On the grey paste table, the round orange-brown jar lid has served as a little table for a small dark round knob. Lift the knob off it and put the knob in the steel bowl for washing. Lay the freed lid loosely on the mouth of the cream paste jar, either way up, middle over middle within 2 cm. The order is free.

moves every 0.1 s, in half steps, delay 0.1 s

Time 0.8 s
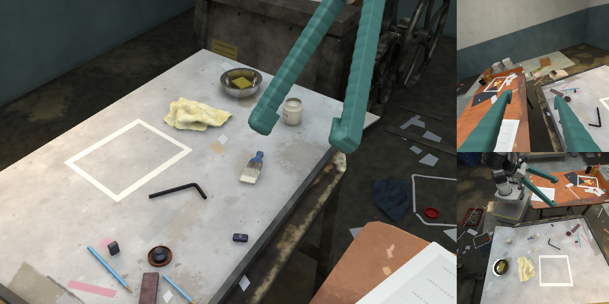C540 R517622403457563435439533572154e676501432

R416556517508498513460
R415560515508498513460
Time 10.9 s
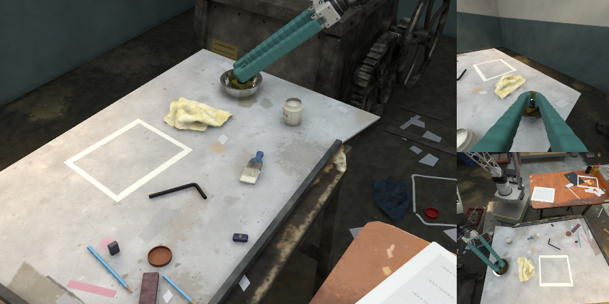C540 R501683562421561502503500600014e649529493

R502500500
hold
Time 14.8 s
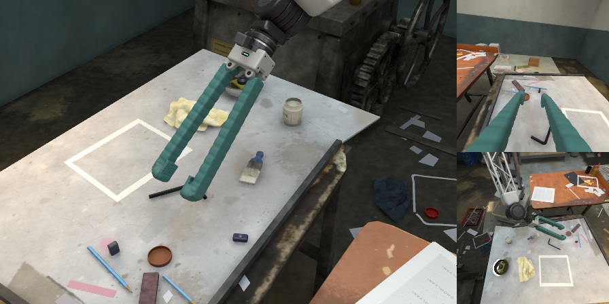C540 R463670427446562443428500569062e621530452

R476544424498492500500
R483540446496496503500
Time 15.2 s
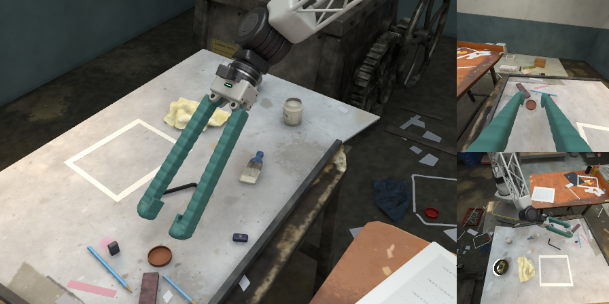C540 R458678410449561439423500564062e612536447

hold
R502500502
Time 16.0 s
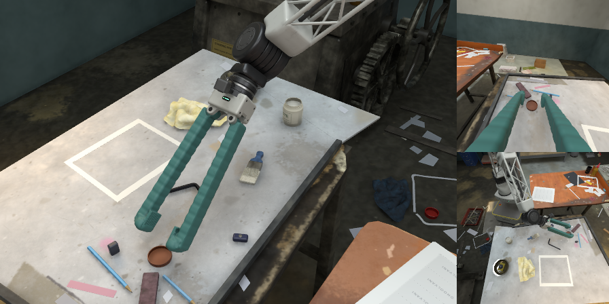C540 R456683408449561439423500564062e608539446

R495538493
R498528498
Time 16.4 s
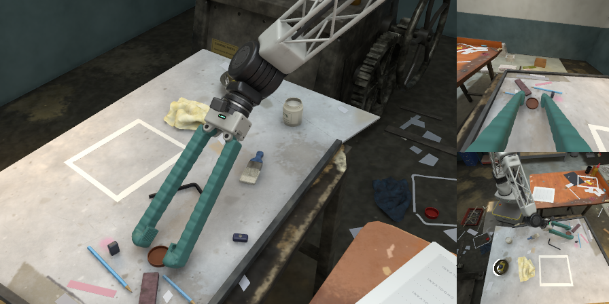C540 R454692405449560439423500564062e603543446

hold
hold
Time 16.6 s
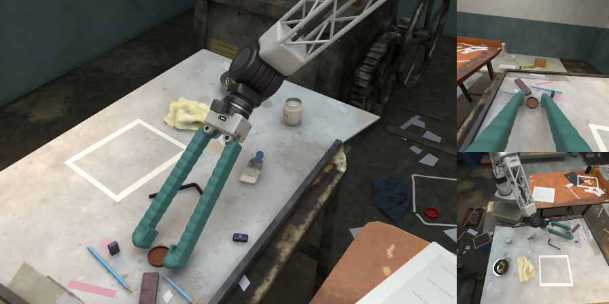C540 R454692405449560439423500564062e603543446

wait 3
R502498500500500500481
hold
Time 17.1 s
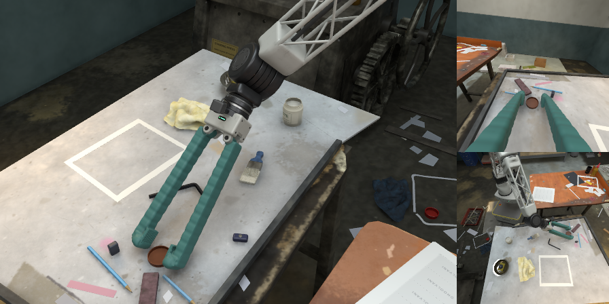C540 R454692405449560439423500564062e603543446

hold
R500500502
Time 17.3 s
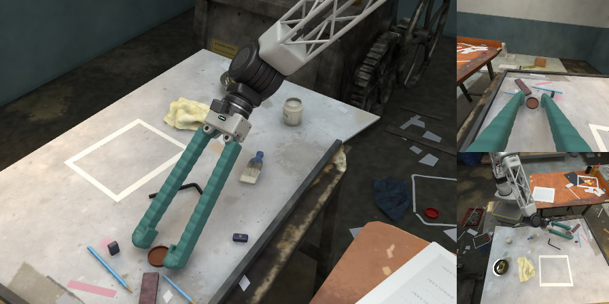C540 R454692405449561439423500564061e603543446

hold
hold
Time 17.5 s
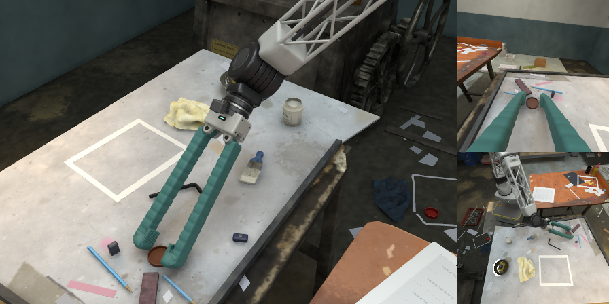C540 R454692405449561439423500564047e603543446

hold
hold
R502500500500500500494
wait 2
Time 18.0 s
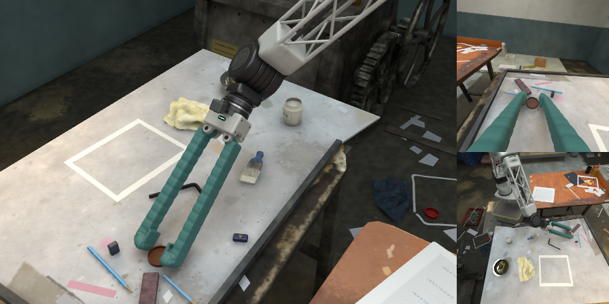C540 R454692405449561439423500564046e603543446

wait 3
R503480504
R505458507
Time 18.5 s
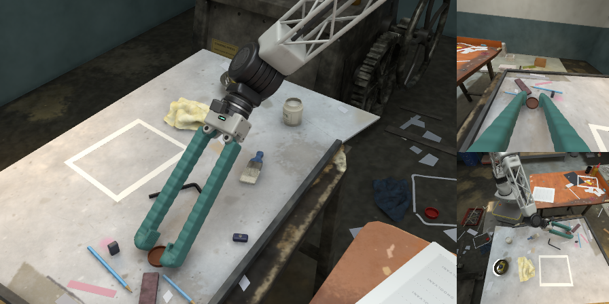C540 R454692405449561439423500564046e603543446

R517434522502504500500
R529424539500508500500
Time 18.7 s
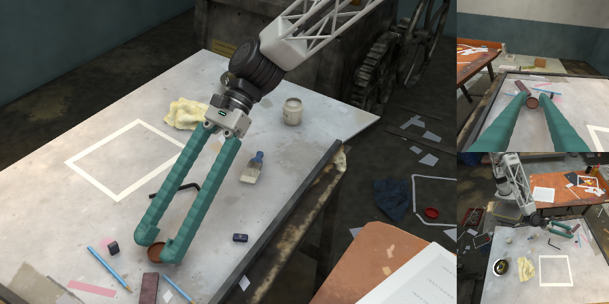C540 R454688406449560439423500564046e605541446

R542420557500510500500
R550434570500512498500
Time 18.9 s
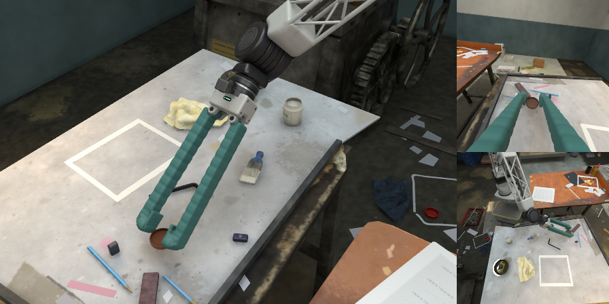C540 R457679410447560441426500567046e612536446

R555444580502514498500
R560452585502516498500
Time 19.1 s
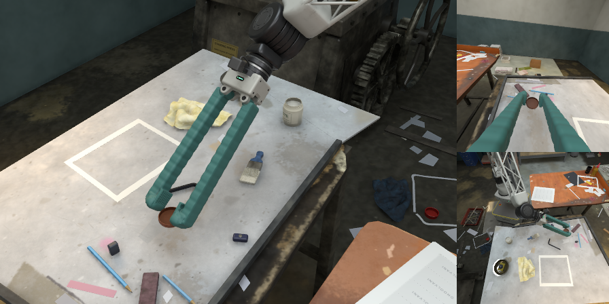C540 R462672417444560443429500570046e620530447

R562460587502518498500
R564468586502520498500
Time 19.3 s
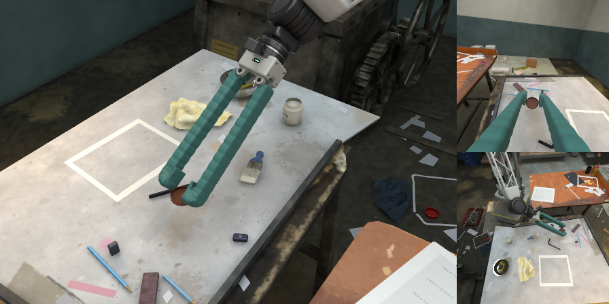C540 R468667426441560447433500574046e628524449

R564474588502522498500
R564476590501522496500
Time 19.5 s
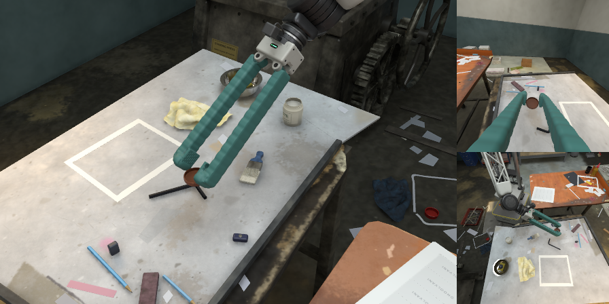C540 R475663436437560451439500579046e637520450

R564480590501522496500
R565484592501524496500
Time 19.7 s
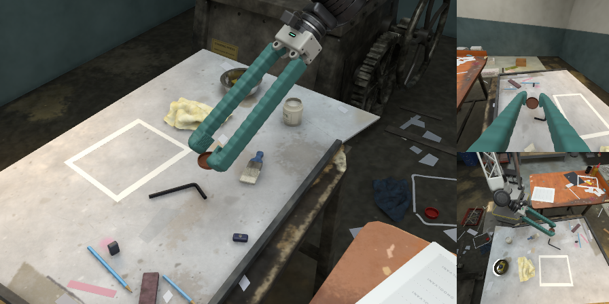C540 R482660445433560457446500584046e645516451

R565488592502524498500
R565490592502524498500
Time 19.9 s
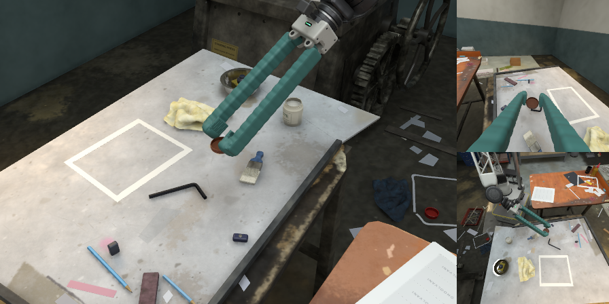C540 R489658455430561462453501588046e652512451

R565492592503522496500
R565494592503522496500
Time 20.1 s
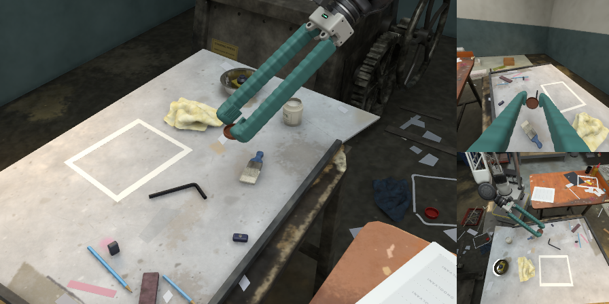C540 R495657465427560469461501592046e659509451

R565498592501522496500
R565502594502522498500
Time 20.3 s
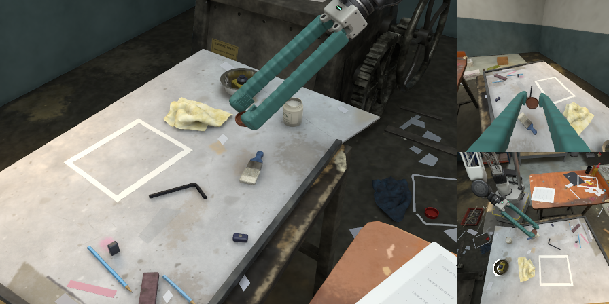C540 R502656475425561475468501595046e665507451

R567502594502522498500
R567504592502520498500
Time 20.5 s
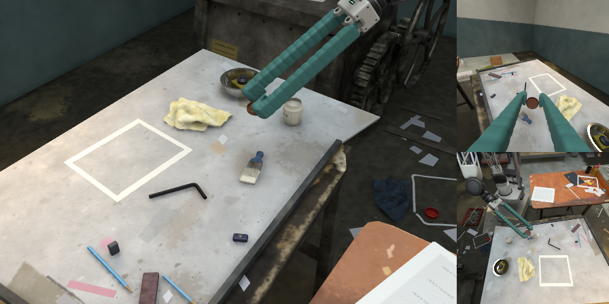C540 R509656485424561480476501597046e670506452

R565510592501518496500
R563514593501518496500
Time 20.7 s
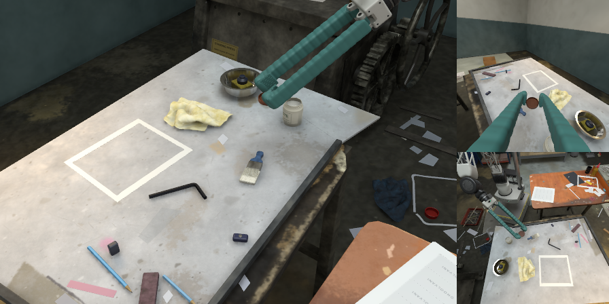C540 R518657498422561487484501599046e676504453

R560518589502516498500
R557522579502512498500
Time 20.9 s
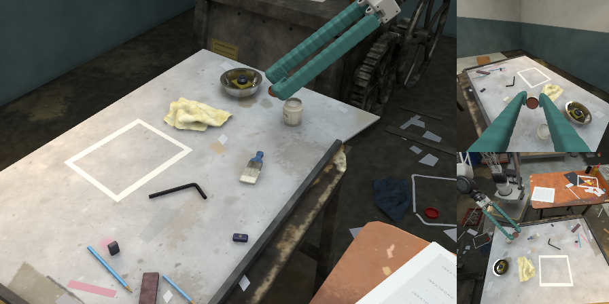C540 R523658505422562490489501599046e677504454

R542524559
R525522537
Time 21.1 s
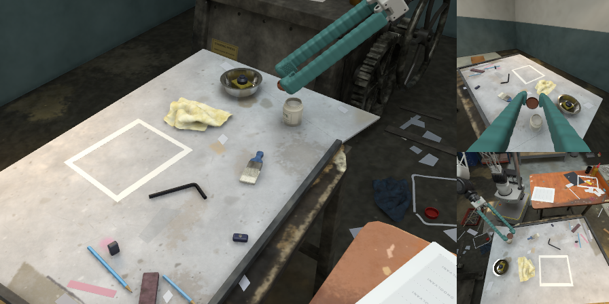C540 R529660514422562494493501600046e679504457

R513514519502502498500
hold
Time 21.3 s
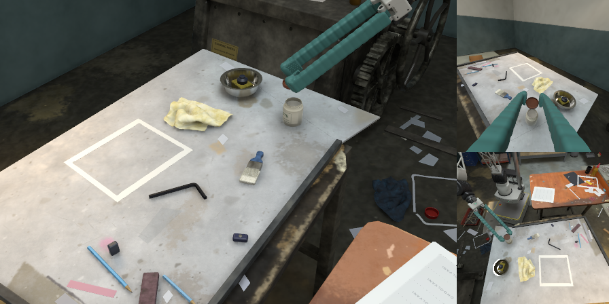C540 R532662518422562494494501600046e679505459

hold
hold
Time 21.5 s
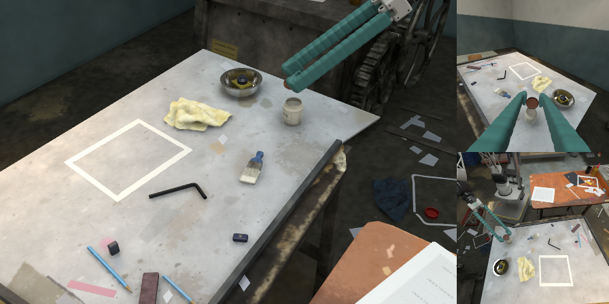C540 R533663519422563495494500600046e679505459

R500500500
hold
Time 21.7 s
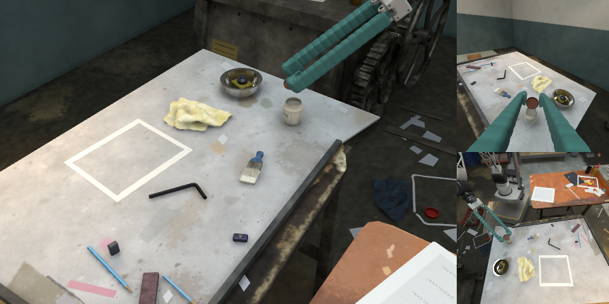C540 R533662519422563496494500600046e679505459

R500502502
hold
hold
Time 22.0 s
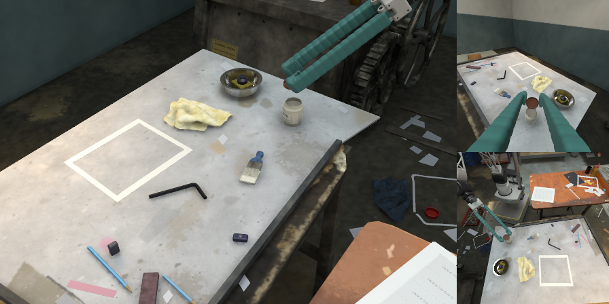C540 R533663519422563496494500600046e679505459

hold
R504518499
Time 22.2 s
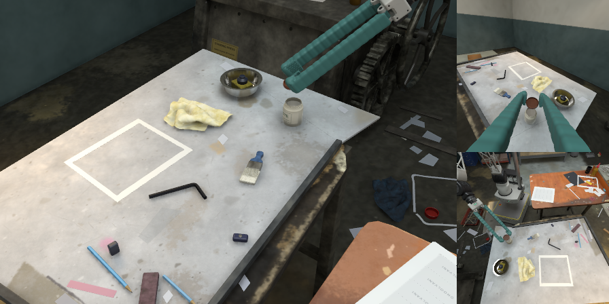C540 R533663519422563495494500600046e679505459

R506536499
R504550501
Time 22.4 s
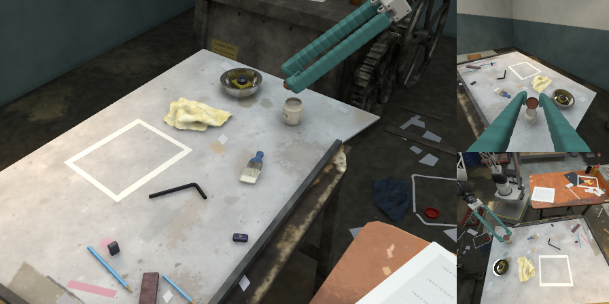C540 R533664519423563495494500600046e678505460

R504552501
R502544502
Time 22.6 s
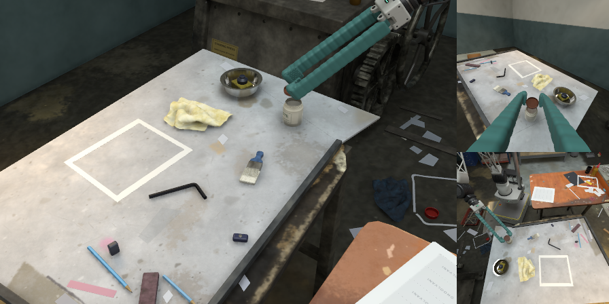C540 R533671519422563495494500600046e674508465

R504528499
R502516500
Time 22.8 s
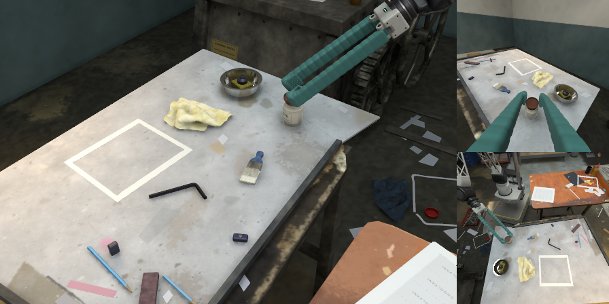C540 R533675519422563495494500600046e673509466

hold
hold
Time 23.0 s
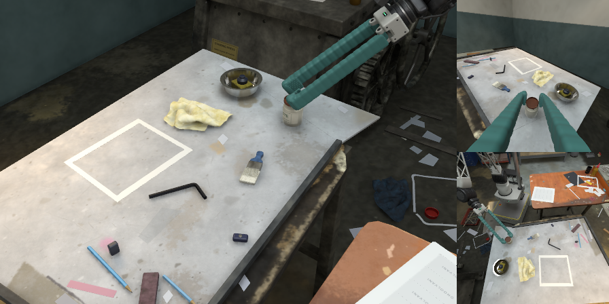C540 R533676519422563495494500600046e672509467

R500502502500500500519
hold
hold
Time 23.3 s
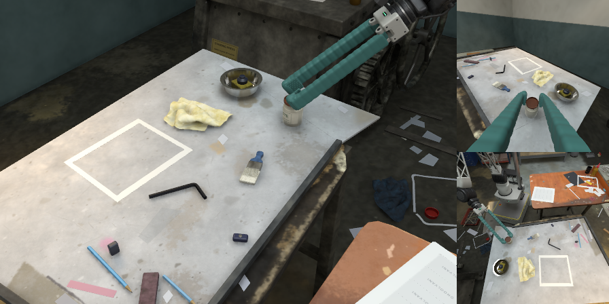C540 R533676519422563495494500600046e672509466

hold
hold
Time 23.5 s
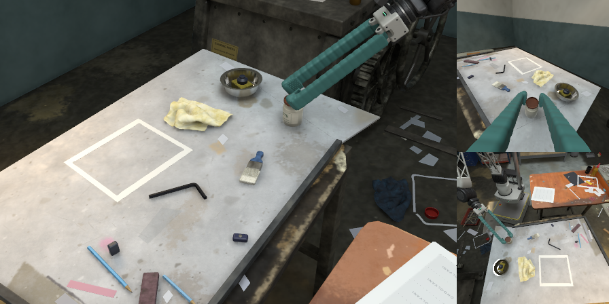C540 R533676519422563495494500600048e672509467

R502500500
hold
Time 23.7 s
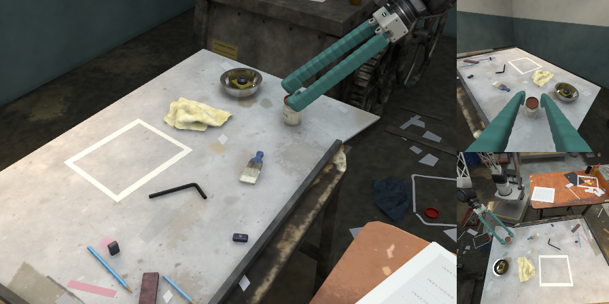C540 R533676519422563495494500600063e672509467

hold
hold
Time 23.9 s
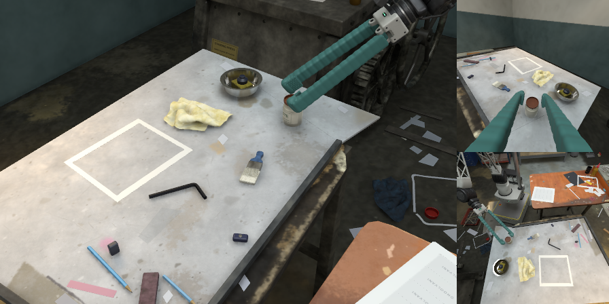C540 R533676519422563495494500600065e672509467

hold
R508484501
R518466502
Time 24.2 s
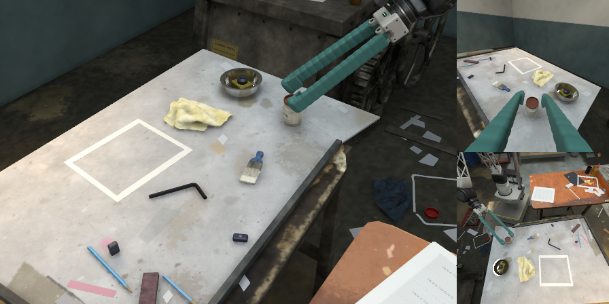C540 R534676519422563495494500600065e672509467

R537444503
R553436503
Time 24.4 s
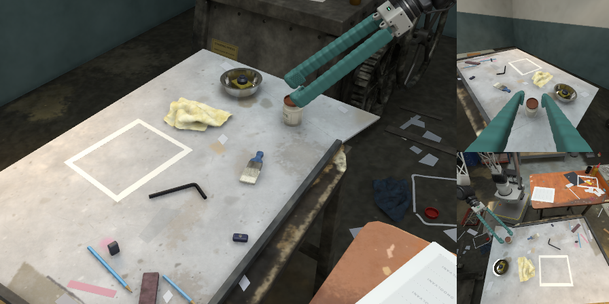C540 R536671519422563496494500600065e675508464

R565430504
R565440504
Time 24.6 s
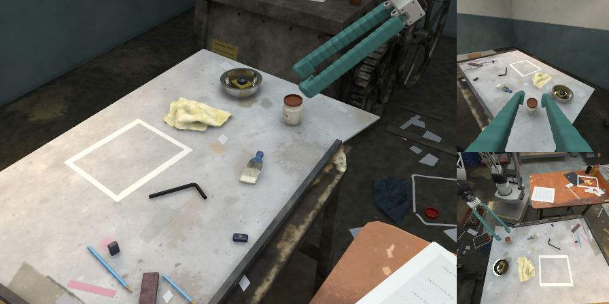C540 R542663519422563496495500600065e682504460

R553456505
R535474504
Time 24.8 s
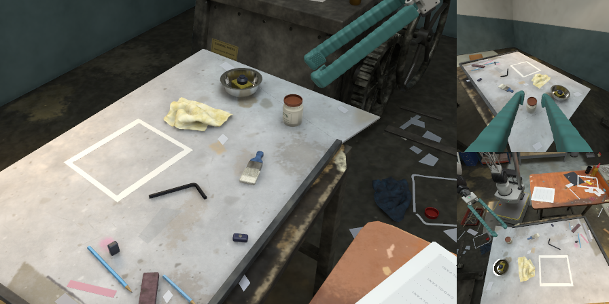C540 R549657520422562496495500600065e689502455

R516488502
hold
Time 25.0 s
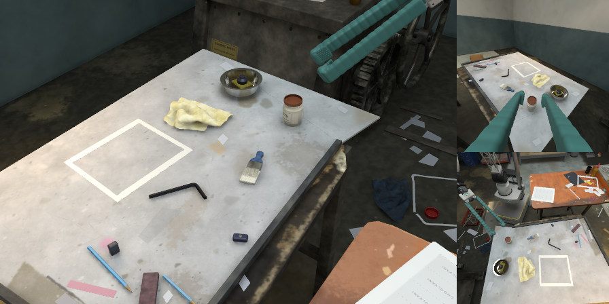C540 R552655520422563496495500600065e693501452

hold
R502502502
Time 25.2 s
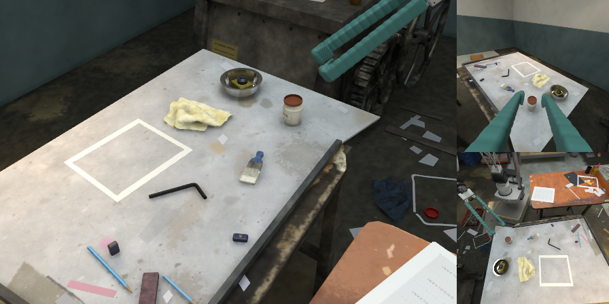C540 R552655520422563495494500600065e693500452

hold
hold
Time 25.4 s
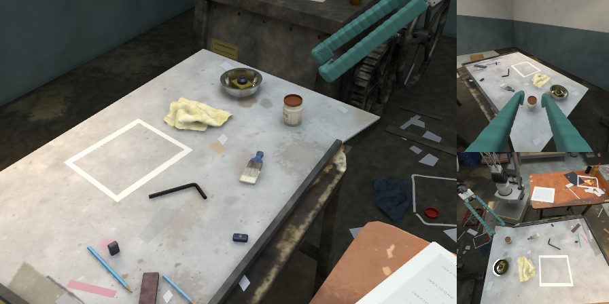C540 R552655520422563495494500600065e693500452

hold
hold
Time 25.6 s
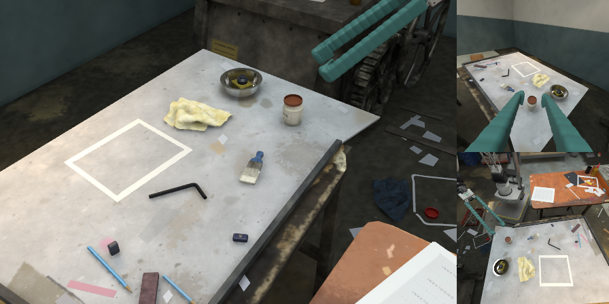C540 R552655520422563495494500600065e693500452

hold
hold
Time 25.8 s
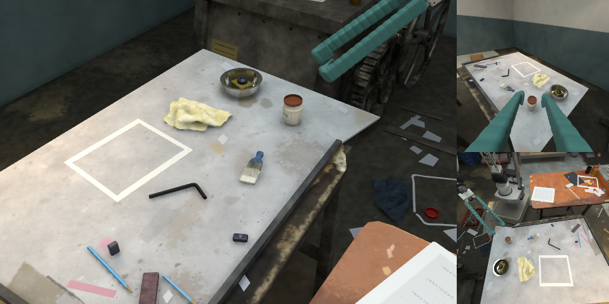C540 R552655520422563495494500600065e693500452

done
